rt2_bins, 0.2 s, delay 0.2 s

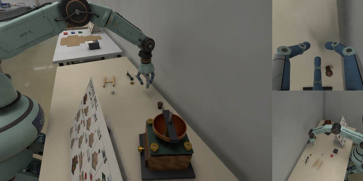R 647 54 837, 6 1 -100, 70 -71 3, 41, tips 0 -29 147, 24 15 147, -25 14 146. Base. Camera 314 -607 1303, 30 76 -57, 93 -37 -1

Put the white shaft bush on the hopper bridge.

0 128 128 128 128 128 128 181 128 128 128 128 128 128 128 128 128 128 147 128
